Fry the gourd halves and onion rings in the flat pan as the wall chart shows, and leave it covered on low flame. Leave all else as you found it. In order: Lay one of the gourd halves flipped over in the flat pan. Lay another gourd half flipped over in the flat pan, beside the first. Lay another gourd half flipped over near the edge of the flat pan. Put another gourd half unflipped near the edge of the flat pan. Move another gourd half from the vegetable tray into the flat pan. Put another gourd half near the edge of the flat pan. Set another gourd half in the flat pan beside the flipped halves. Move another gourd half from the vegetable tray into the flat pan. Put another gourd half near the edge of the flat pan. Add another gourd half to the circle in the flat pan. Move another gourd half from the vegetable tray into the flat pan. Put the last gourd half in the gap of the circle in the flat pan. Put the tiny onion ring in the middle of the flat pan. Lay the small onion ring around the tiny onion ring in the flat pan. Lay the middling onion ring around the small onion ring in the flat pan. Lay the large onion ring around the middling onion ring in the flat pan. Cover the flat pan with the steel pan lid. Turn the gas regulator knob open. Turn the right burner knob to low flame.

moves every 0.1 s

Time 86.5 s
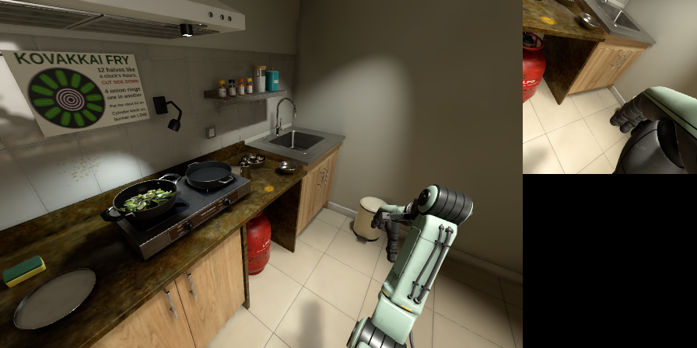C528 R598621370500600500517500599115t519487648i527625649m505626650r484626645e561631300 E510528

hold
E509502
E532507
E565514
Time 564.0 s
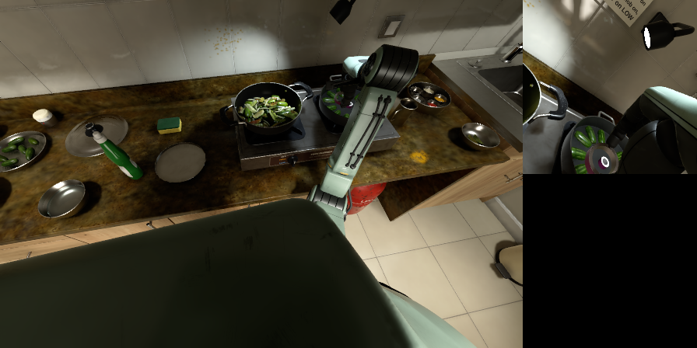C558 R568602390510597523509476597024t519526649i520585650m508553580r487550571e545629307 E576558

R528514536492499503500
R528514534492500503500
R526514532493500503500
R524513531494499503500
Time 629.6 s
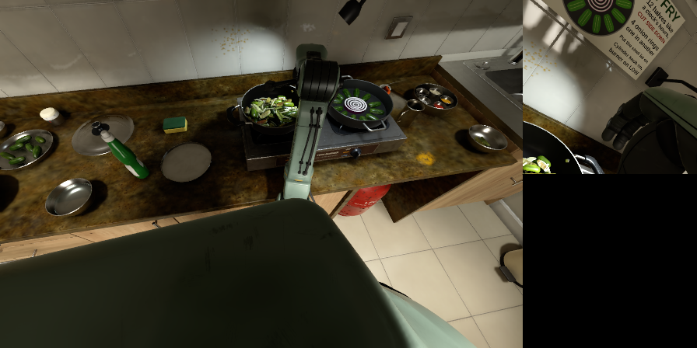C558 R529592396508586550511449585052t520520649i530591650m508591650r487549579e524636306 E576558

R455489494511498500500t500502500i501500500m500500499r500500501
R468492496508498500500t500501500r500500501
R485497498i500501500m500501500
R496499500
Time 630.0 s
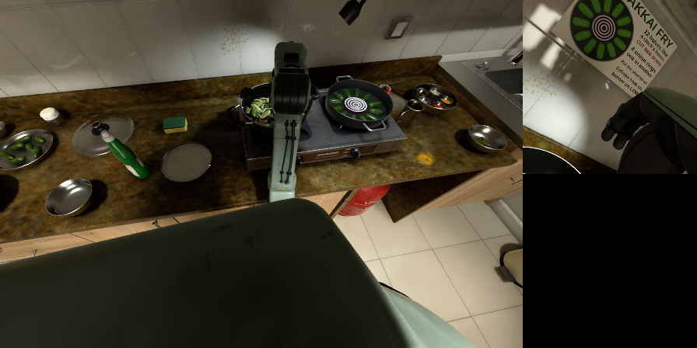C557 R518589395507581559510441580050t520522649i531591650m508591649r487549580e515640302 E576558

Rm500500501
hold
B499500500
B495500499
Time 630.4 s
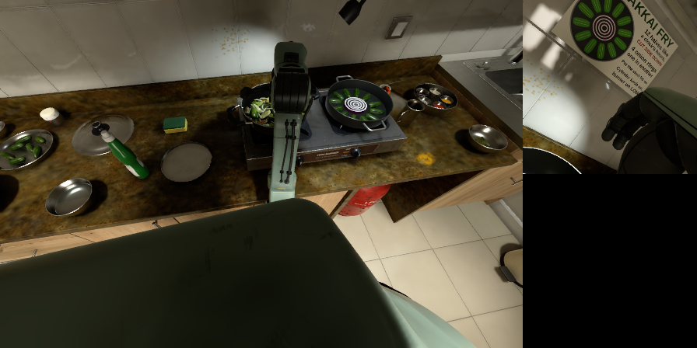C558 R518589395507581558510441580050t520521649i530591650m508591650r487549580e515639302 E576558

B488500498
R499500499 B481500496
B475500495
B468500493
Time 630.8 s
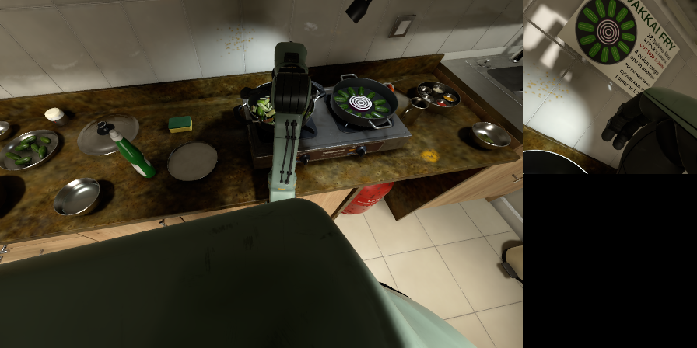C558 R518589395507581558509441580050t520521649i530591650m508591650r487549580e517639303 E576558

B462500492
B457500491
B452501490
B448501489
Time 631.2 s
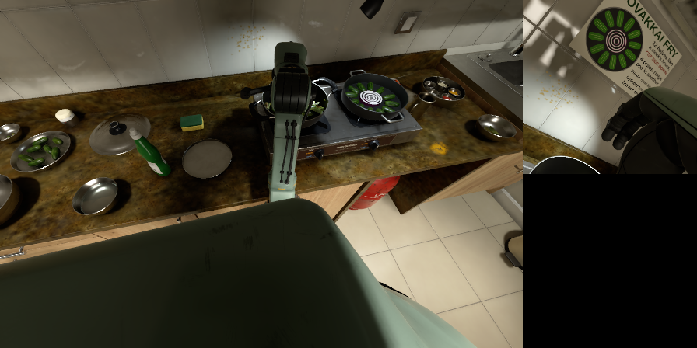C558 R518589395507581558510441580050t520521649i530591650m508591650r487549580e517640303 E576558

B444501490
B441501490
B439501488
B438501488
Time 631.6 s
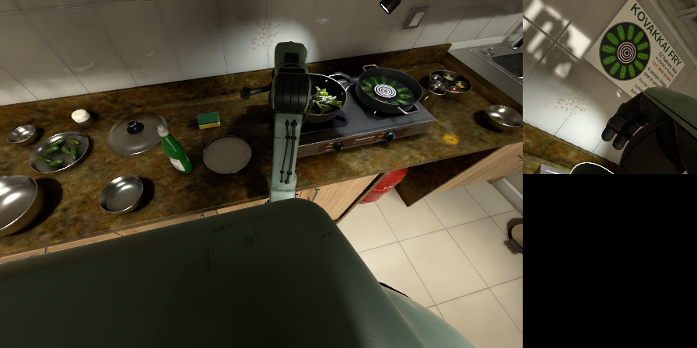C558 R518589395507581558509441580050t520521649i530591650m508591650r487549580e518640303 E576558

B436501488
B436501488
B437501489
B439501489
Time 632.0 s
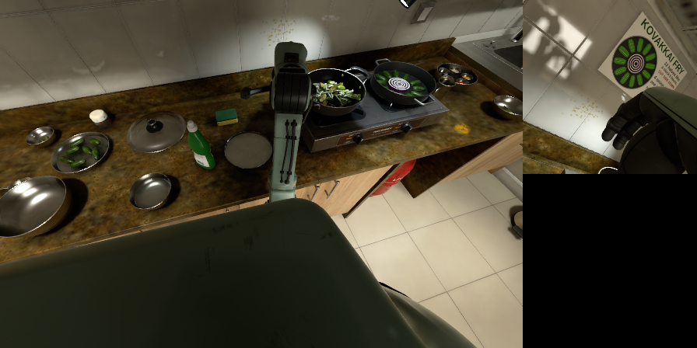C557 R518589395507581558509441580050t520521649i530591650m508591650r487549580e518640303 E576558

B441500489
B444500489
B448501489
B452501489
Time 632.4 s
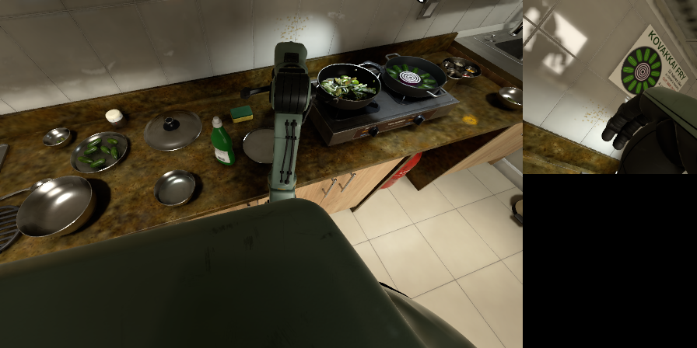C557 R518589395507581558509441580050t520521649i530591650m508591650r487549580e518640303 E576558

B457500493
B462500494
B468500493
B474500494
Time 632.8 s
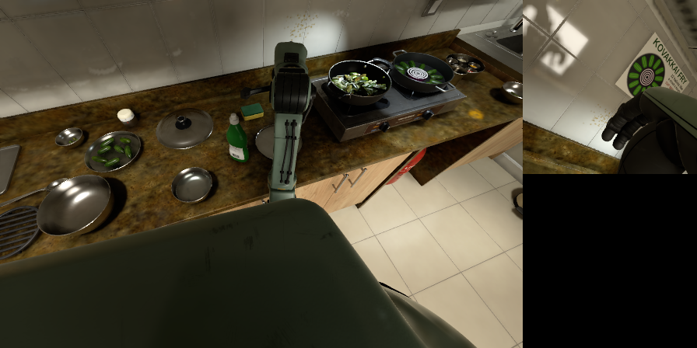C557 R518589395507581558509441580050t520521649i530591650m508591650r487549580e517640303 E576558

B481500496
B488500497
B494500498
hold
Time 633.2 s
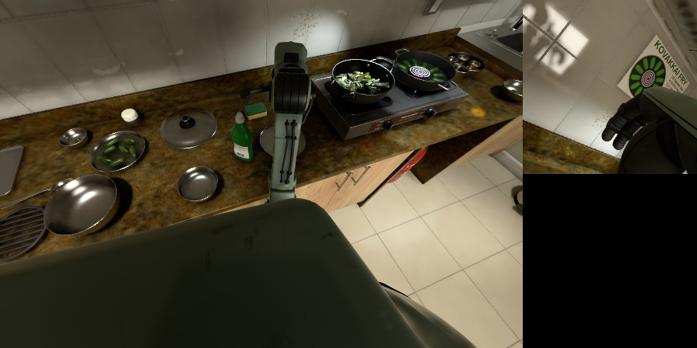C558 R518589395507581558509441580050t520521649i530591650m508591650r487549580e515640302 E576558

hold
hold
hold
hold
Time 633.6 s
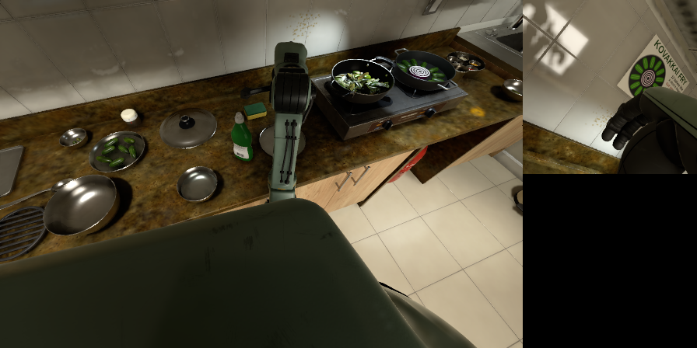C558 R518589395507581558509441580050t520521649i530591650m508591650r487549580e515640302 E576558

R484503511497499500500
R467507522493498501500
R455509530490497501500
R450511532489497500500
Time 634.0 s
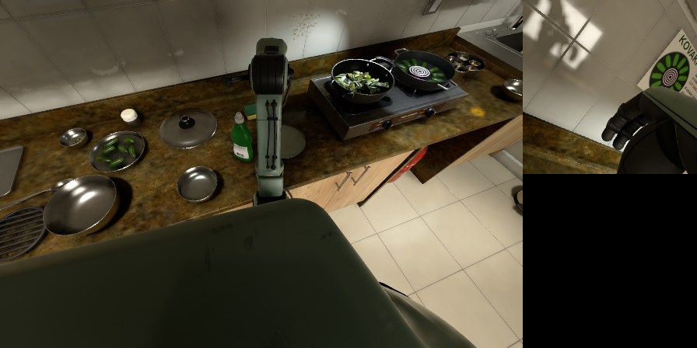C558 R503593405504587549507451587050t520521649i530591650m508591650r487549580e509634308 E576558

R448514529489497500500
R447517526490497501500
R446521522490496501500
R446525517490496500500
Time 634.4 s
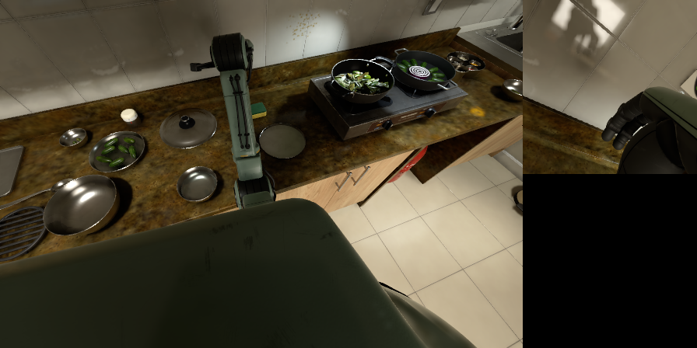C558 R479602415502594533503467594050t520521649i530591650m508591650r487549580e496625314 E576558

R446529512491497500500
R447531509492497501500
R448533506492497501500
R449534504491497500500
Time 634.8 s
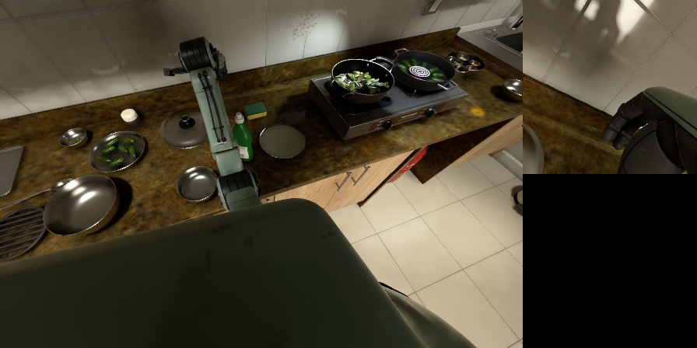C558 R456616418501598520499480598050t520521649i530591650m508591650r487549580e486621315 E576558

R449535502492497500500
R449535502492497501500
R450535502492497501500
R452532502493497500500
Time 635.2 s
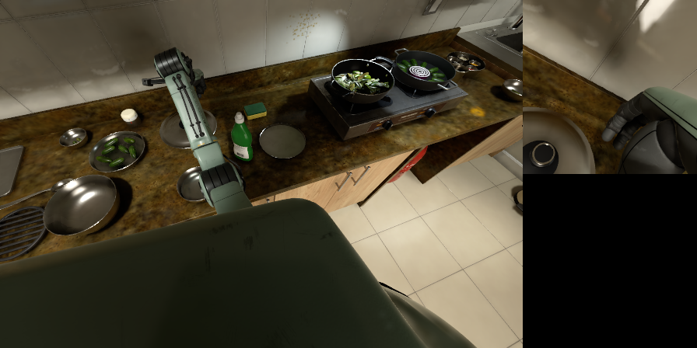C558 R434631418500600506494494600050t520521649i530591650m508591650r487549580e476614315 E576558

R459528502494497500500
R467522501495498501500
R481513500497499501500
R494504500
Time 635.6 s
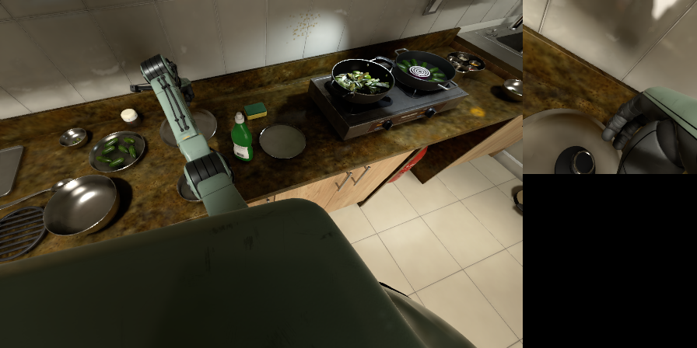C558 R422640418501600499492501600050t520521649i530591650m508591650r487549580e469606317 E576558

hold
hold
R500500500
hold
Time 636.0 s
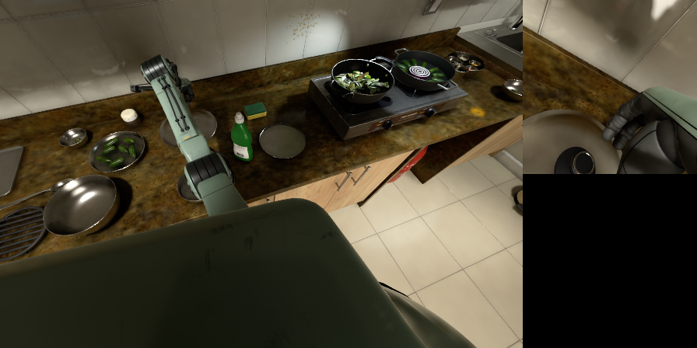C558 R422639418500600500492500600050t520521649i530591650m508591650r487549580e469606317 E576558

R497506500
R492519500
R490527500
R493525500
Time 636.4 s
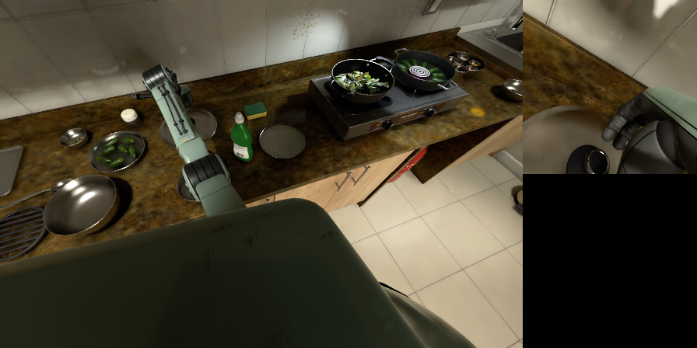C558 R419648419500600500492500600050t520521649i530591650m508591650r487549580e468607316 E576558

R497518500
R499513499
R500509499
hold
